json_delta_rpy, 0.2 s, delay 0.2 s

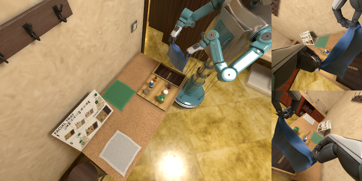R 461 -96 382, 0 0 -100, 87 49 0, 0, tips 19 41 123, 22 57 125, 4 54 124. L 404 87 381, 1 0 -100, -100 -9 -1, 0, tips 15 -44 123, 22 -58 126, 2 -51 123. Base. Camera 991 701 1223, -12 -45 -89, -97 24 1

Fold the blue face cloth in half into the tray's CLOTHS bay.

{"right": {"position": {"x": 1.6, "y": -0.9, "z": 0.1}, "rotation": {"roll": 0.0, "pitch": 0.0, "yaw": 5.2}}, "left": {"position": {"x": -14.1, "y": -8.2, "z": -0.5}, "rotation": {"roll": 0.2, "pitch": 0.0, "yaw": 5.0}, "thumb": {"thumb_x": 0.2, "thumb_y": -1.0, "thumb_z": 0.3}}}
